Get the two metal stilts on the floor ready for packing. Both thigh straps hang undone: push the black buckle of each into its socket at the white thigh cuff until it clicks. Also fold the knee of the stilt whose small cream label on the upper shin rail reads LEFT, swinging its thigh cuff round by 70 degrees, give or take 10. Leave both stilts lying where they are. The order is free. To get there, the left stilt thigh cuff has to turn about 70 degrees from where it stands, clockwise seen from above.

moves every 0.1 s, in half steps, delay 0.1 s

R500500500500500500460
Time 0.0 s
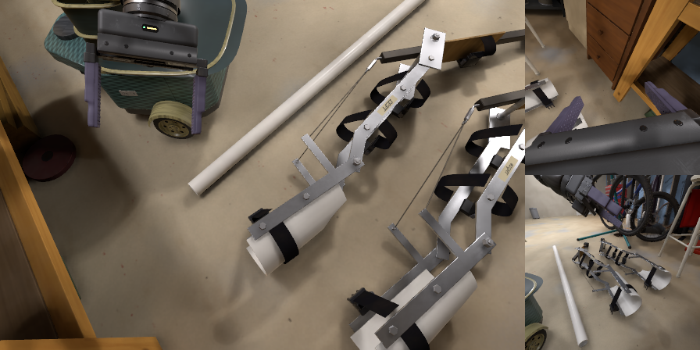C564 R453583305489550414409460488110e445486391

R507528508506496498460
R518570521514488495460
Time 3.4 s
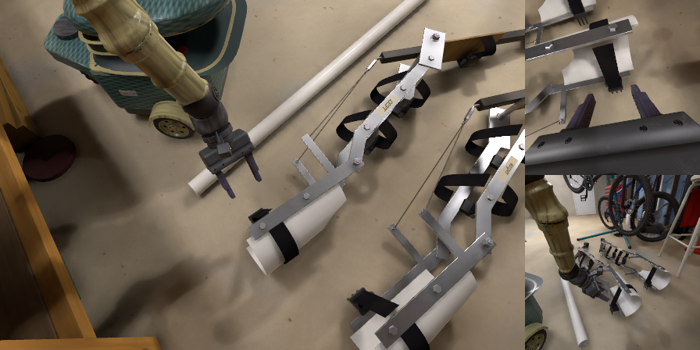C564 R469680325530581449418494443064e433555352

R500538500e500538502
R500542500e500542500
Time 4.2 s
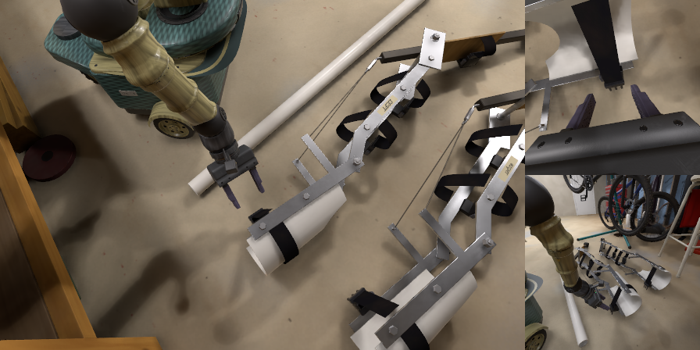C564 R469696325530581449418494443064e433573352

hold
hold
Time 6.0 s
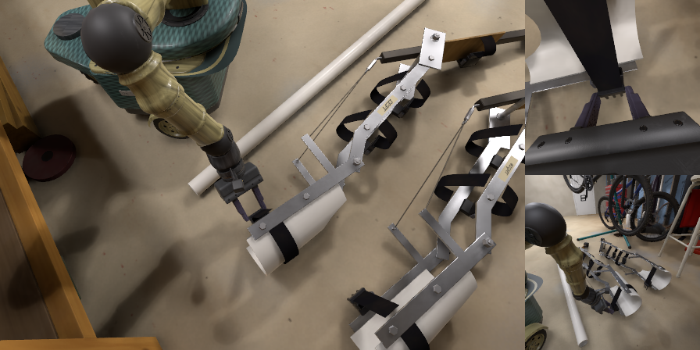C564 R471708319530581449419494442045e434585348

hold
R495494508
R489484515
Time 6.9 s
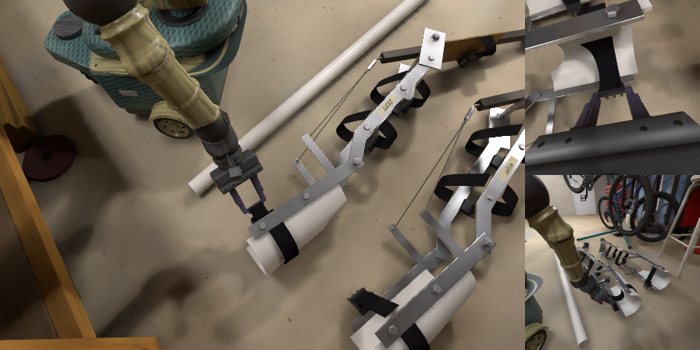C564 R474689318530581449419494442045e434569355

R513496481e508500499
R505502492e504504498
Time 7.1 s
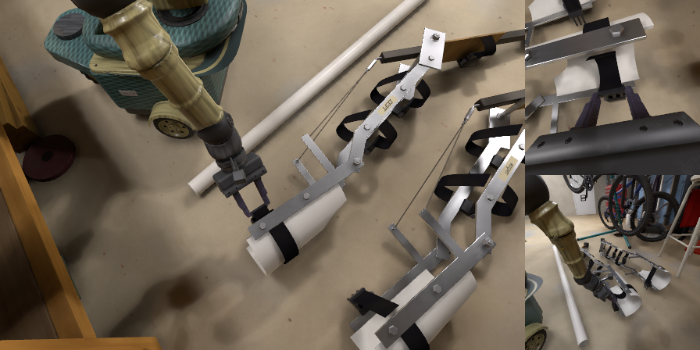C564 R476688315530581449419494442045e436567356

Re502504498
hold
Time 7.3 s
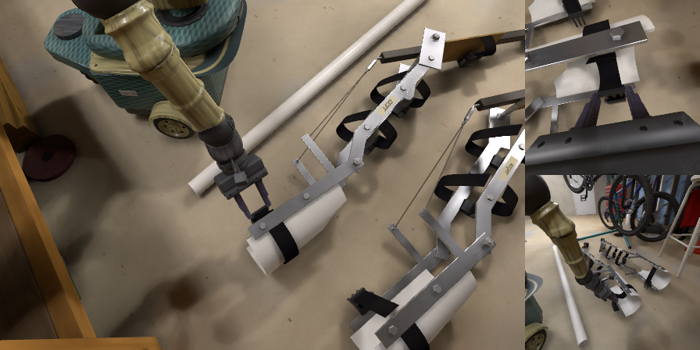C564 R476689315530581450419494442045e437567356

R500500500
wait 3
R498510500
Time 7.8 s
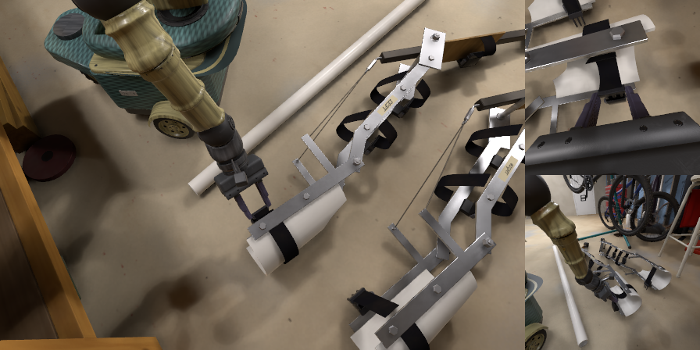C564 R476689315530581449419494442045e437567356

R496522502
R494530504
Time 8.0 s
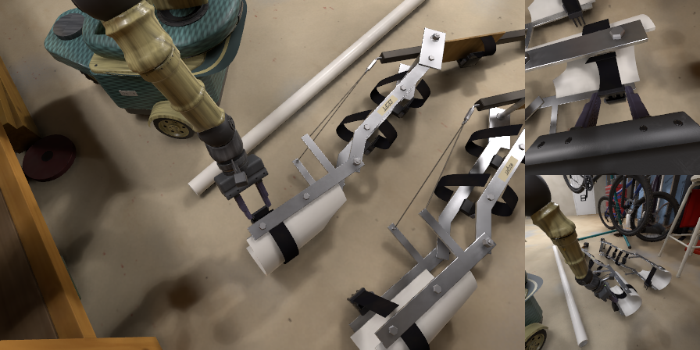C564 R476690315530581449419494442045e437568356

R494532504
R496524502
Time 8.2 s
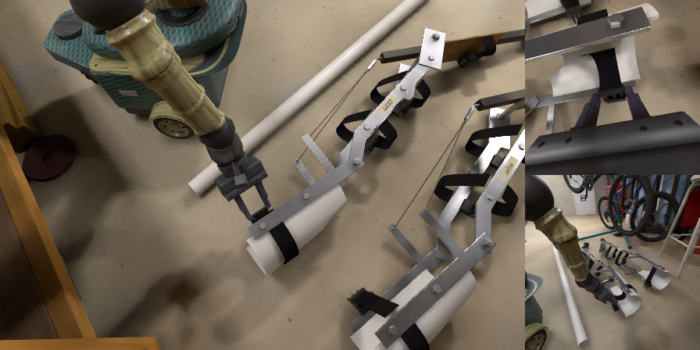C564 R475693315530581450419494442045e437571354

R498514502
hold
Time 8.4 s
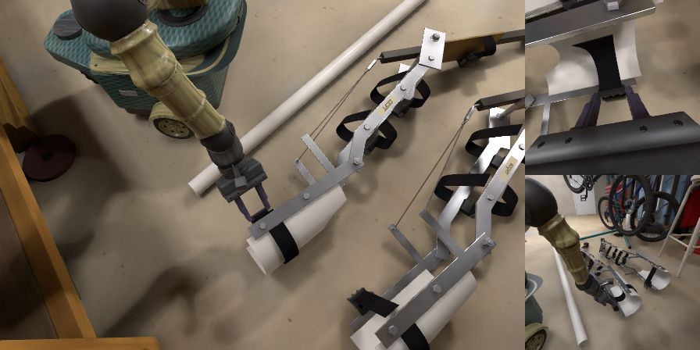C564 R475696315530581449419494442045e436574352

hold
hold
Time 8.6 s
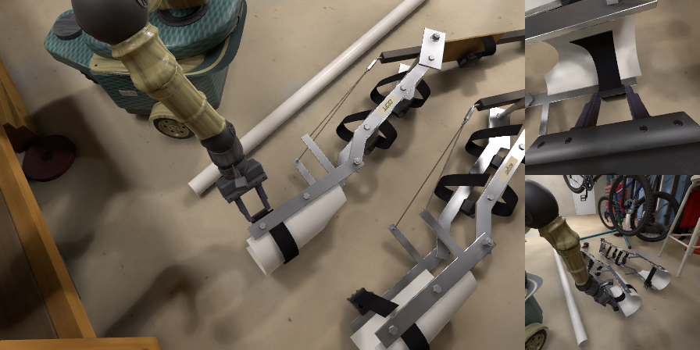C564 R475697316530581449419494442045e436575352

R500498500500500500510
hold
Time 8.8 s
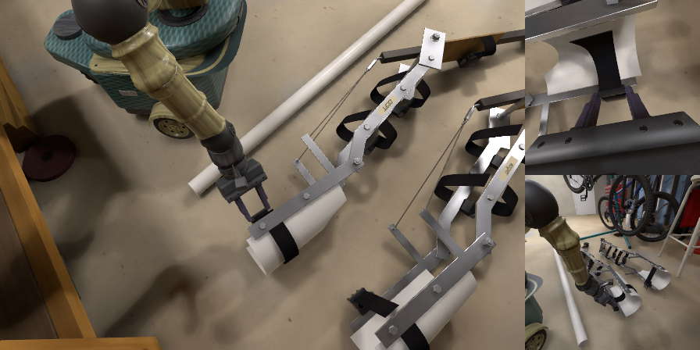C564 R475697316530581449419494442045e436574352

R500500500
hold
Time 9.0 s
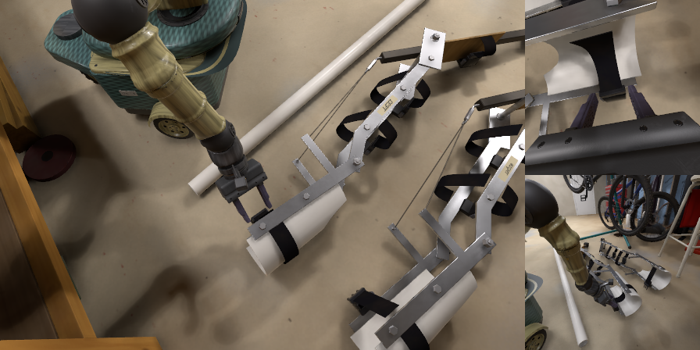C564 R475696315530581449419494442055e436574352

R502490498
R508472493
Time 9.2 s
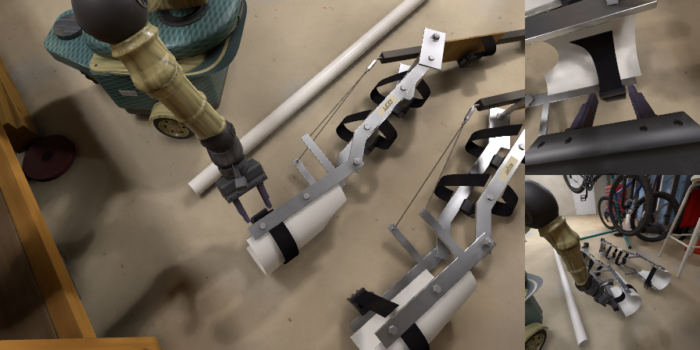C564 R475696316530581449419494442055e436574352

R509470489
R509486489
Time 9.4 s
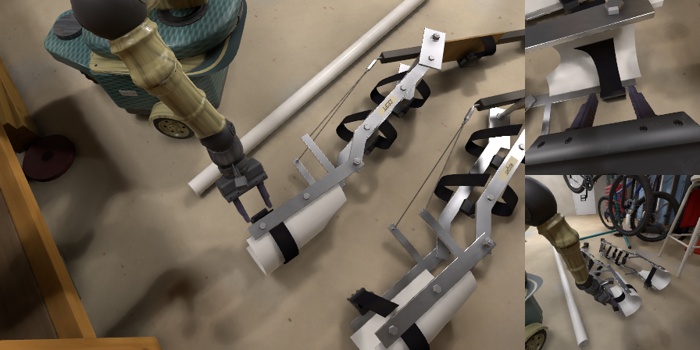C564 R476694315530581449419494442055e436572354

R505498492
hold
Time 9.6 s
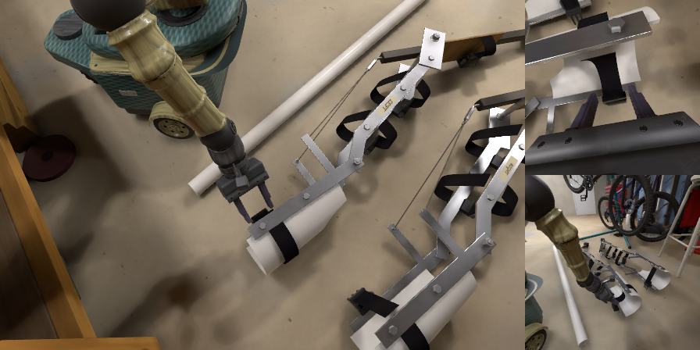C564 R477692314530581449419494442055e437571354

hold
R500500500500500500471
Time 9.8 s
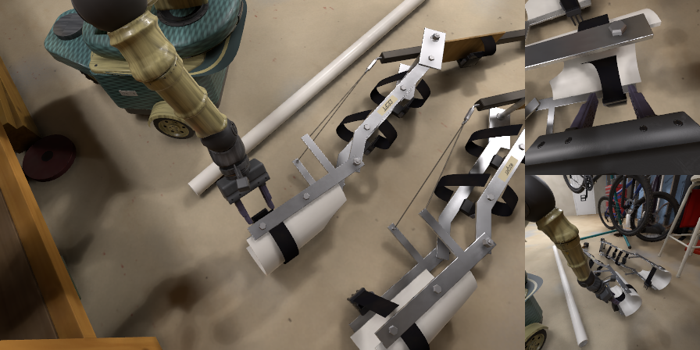C564 R477692313530581449419494442055e437571354

hold
hold
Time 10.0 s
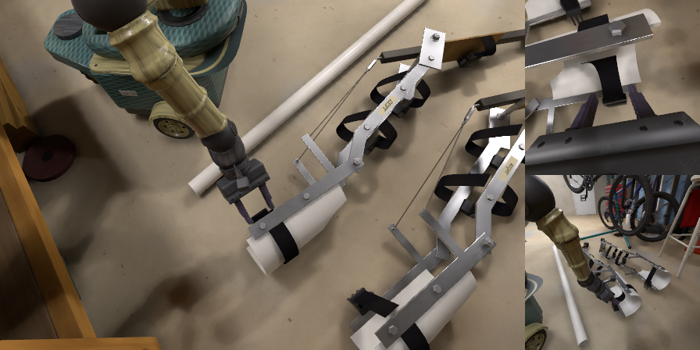C564 R477692313530581449419494442049e437571354

hold
R500502500
